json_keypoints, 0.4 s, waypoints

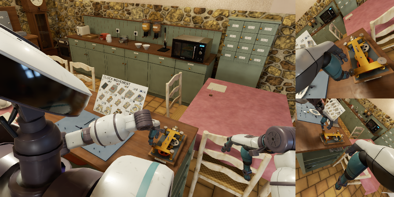R 494 -454 252, 0 0 -100, 87 50 0, 119, tips 21 -14 152, 30 130 154, 6 130 155. L 666 -58 104, 4 1 -100, -100 3 -4, 38, tips 18 -26 154, 34 -85 155, 9 -85 155. Base. Camera -108 -245 837, 83 25 -50, 30 -95 3
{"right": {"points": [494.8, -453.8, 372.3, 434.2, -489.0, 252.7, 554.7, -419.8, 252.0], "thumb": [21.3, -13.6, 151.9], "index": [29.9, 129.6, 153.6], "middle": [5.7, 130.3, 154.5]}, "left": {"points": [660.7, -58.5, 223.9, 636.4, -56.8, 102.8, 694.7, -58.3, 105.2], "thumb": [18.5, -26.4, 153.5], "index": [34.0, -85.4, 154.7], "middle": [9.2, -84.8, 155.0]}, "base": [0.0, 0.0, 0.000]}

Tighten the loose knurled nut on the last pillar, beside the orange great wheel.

{"right": {"points": [495.9, -455.1, 370.9, 435.1, -490.2, 251.3, 555.7, -421.0, 250.6], "thumb": [21.2, -13.5, 151.9], "index": [30.0, 129.5, 153.6]}, "left": {"points": [667.7, -95.5, 223.6, 647.6, -94.1, 102.7, 698.0, -95.3, 104.8], "thumb": [22.8, -34.1, 152.8], "index": [34.0, -85.5, 154.6], "middle": [9.2, -84.9, 155.0]}, "base": [0.3, 0.0, 0.000]}
